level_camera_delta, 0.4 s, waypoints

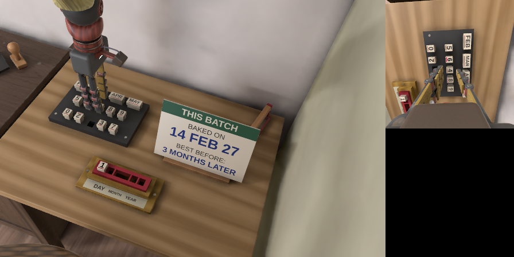R -193 714 635, 0 100 -2, 33 2 95, 36. Camera 785, 7 79 61, 100 -8 0

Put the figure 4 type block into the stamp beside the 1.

R499523501500500500500
